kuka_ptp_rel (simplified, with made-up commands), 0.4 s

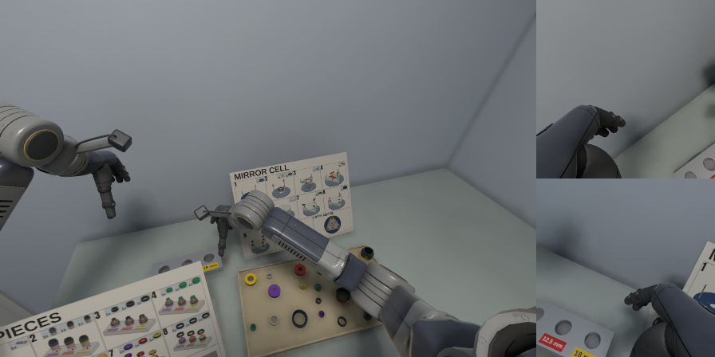R joints 18 46 -61 85 28 -68 52, 565 18 161, -3 35 -94, 100 6 -1, 96, tips 15 -12 123, 24 105 124, 6 106 125, -10 40 66, -21 39 60. L joints 39 77 -52 92 51 -98 34, 568 211 365, 0 0 -100, -100 0 0, 96, tips 15 12 123, 21 -106 124, 4 -106 125, -13 -107 122, -28 -104 102. Torso joints 684. Base. Camera 118 -20 717, 75 -19 -63, -24 -97 0

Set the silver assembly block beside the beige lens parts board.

R: PTP_REL {A1 -12.12, A2 1.00, A3 0.55, A4 -15.77, A5 -2.72, A6 11.95, A7 4.81}
L: PTP_REL {A1 -0.02, A2 0.07, A3 0.04, A4 0.03, A5 0.03, A6 -0.07, A7 0.04}
